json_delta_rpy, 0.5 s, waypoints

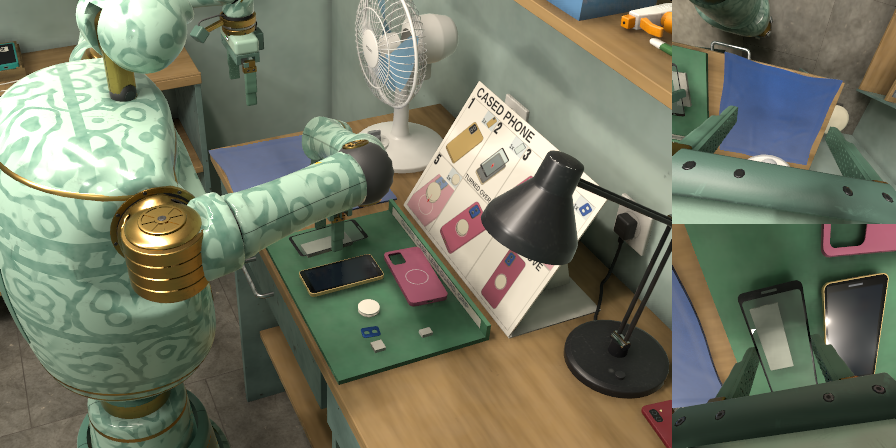R 412 111 51, 1 0 -100, 7 -100 0, 65. L 339 401 238, 0 0 -100, 0 100 0, 110. Base. Camera -46 -1093 1045, 29 74 -60, 93 -36 0

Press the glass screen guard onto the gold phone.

{"right": {"position": {"x": -8.6, "y": -87.4, "z": 9.1}, "rotation": {"roll": -0.1, "pitch": 0.2, "yaw": -3.3}, "grip": 0.57}, "left": {"position": {"x": 0.1, "y": -0.7, "z": 0.3}, "rotation": {"roll": 0.1, "pitch": 0.0, "yaw": 0.0}}, "base": {"forward": 0.1, "left": 0.1, "turn_left": 0.0}}
